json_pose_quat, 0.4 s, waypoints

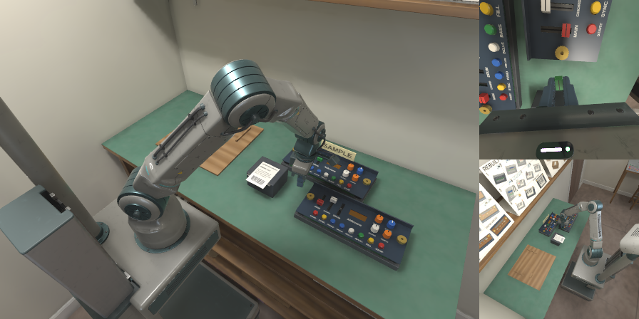R 465 -251 103, 0 1 -100, -99 -14 0, 12. Base. Camera -138 -483 820, 56 46 -69, 59 -81 -6
{"arm": {"position": [0.465, -0.251, 0.103], "rotation": [0.005, -0.756, 0.654, 0.006], "gripper": 0.012}, "base": [0.000, 0.000, 0.000]}

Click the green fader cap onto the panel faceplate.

{"arm": {"position": [0.471, -0.365, 0.101], "rotation": [0.001, -0.716, 0.698, 0.004], "gripper": 0.000}}
